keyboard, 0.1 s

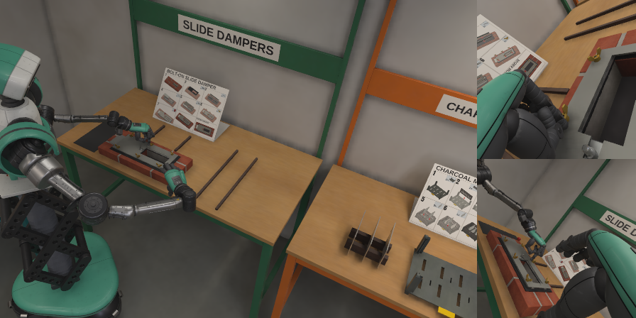R -205 1158 1162, -31 76 57, -35 -65 67, 96, tips 15 -8 124, 21 102 125, 4 103 125, -13 103 121, -27 98 105. L -361 1325 1607, 34 94 -1, -91 33 -25, 0, tips 21 -44 80, 18 -41 122, 6 -44 75, -10 -40 66, -22 -39 59. Base. Camera 1397, 5 66 75, 100 -8 0

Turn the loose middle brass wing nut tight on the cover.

L> d4 w1 index 0 2 -1
